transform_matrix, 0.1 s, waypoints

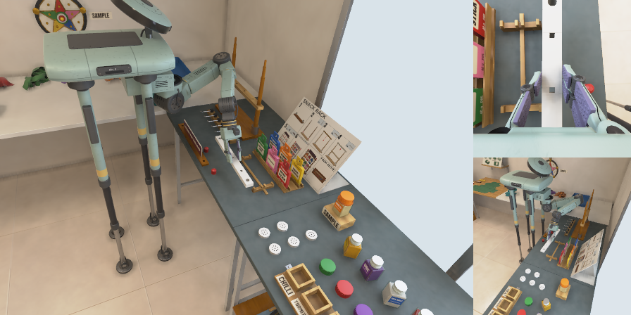R 427 -350 885, -1 -51 -86, -100 4 -1, 35. Base. Camera -118 -1319 1772, 39 68 -62, 90 -43 9
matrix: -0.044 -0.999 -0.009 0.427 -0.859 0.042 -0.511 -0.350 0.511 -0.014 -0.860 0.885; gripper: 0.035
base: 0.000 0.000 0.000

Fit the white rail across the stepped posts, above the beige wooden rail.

matrix: -0.113 -0.993 -0.028 0.470 -0.850 0.111 -0.515 -0.279 0.514 -0.034 -0.857 0.940; gripper: 0.000
